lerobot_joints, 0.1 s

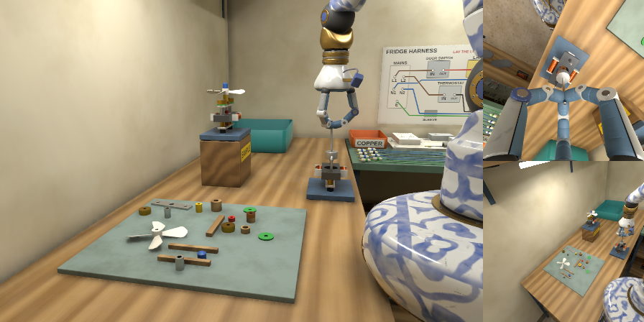R joints 49 16 1 112 0 52 -57, 332 -304 163, 0 -1 -100, 99 16 0, 0, tips 0 -6 132, 8 4 132, -7 4 132. Torso joints 490. Base. Camera 211 558 290, 37 -90 -24, -92 -38 -1
{"j1.pos": 48.8, "j2.pos": 15.9, "j3.pos": 0.7, "j4.pos": 111.9, "j5.pos": -0.4, "j6.pos": 51.7, "j7.pos": -57.2, "grip.pos": 0, "thumb_x.pos": 0.0, "thumb_y.pos": -6.3, "thumb_z.pos": 132.0, "index_x.pos": 7.6, "index_y.pos": 4.5, "index_z.pos": 132.3, "middle_x.pos": -7.2, "middle_y.pos": 4.0, "middle_z.pos": 131.7, "t1.pos": 490.2, "forward.pos": 0.0, "left.pos": 0.0, "turn_left.pos": 0.0}

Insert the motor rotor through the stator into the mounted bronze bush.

{"j1.pos": 48.5, "j2.pos": 17.4, "j3.pos": 0.7, "j4.pos": 113.1, "j5.pos": -0.4, "j6.pos": 49.0, "j7.pos": -57.0, "grip.pos": 1, "thumb_x.pos": 0.0, "thumb_y.pos": 5.3, "thumb_z.pos": 123.0, "index_x.pos": -9.2, "index_y.pos": -5.4, "index_z.pos": 117.0, "middle_x.pos": 8.8, "middle_y.pos": -3.0, "middle_z.pos": 118.7, "t1.pos": 490.2, "forward.pos": 0.0, "left.pos": 0.1, "turn_left.pos": 0.0}
